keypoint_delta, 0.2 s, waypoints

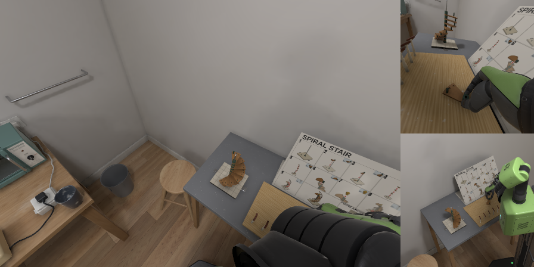R 488 753 207, -29 95 -10, -33 0 94, 2, tips 15 35 124, 16 60 126, 7 44 67, -10 41 58. Base. Head -29 46. Camera 784, 0 72 70, 100 0 0

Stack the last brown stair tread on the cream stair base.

R501480501498500504501500495t501511497i501490497m500500497r500500498 B500500500
